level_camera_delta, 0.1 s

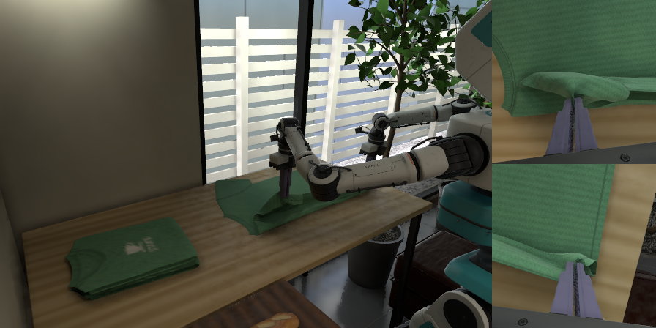R 537 592 1390, -7 99 9, 79 0 62, 4. L 144 556 1139, -2 100 2, 78 0 62, 4. Base. Camera 658, 0 36 93, 100 0 0

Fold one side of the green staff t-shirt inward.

R508495489497500497497 L515489483496500498498
